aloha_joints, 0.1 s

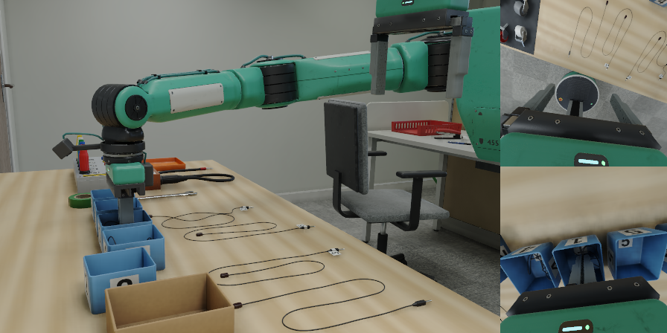R joints 82 25 -86 42 85 -85 26, 801 -313 825, 0 1 -100, -15 -99 -1, 3. L joints 105 20 -83 102 -74 98 -96, 501 5 1071, 0 0 -100, 0 -100 0, 110. Torso joints 560. Camera 1014 397 1082, -53 -82 -20, -84 54 1
[1.833, 0.344, -1.452, 1.778, -1.286, 1.719, -1.672, 1.00, 1.433, 0.441, -1.500, 0.740, 1.481, -1.477, 0.453, 0.03, 0.560]

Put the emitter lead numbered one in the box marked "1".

[1.833, 0.345, -1.452, 1.778, -1.286, 1.719, -1.672, 1.00, 1.433, 0.439, -1.500, 0.736, 1.481, -1.478, 0.451, 0.05, 0.560]
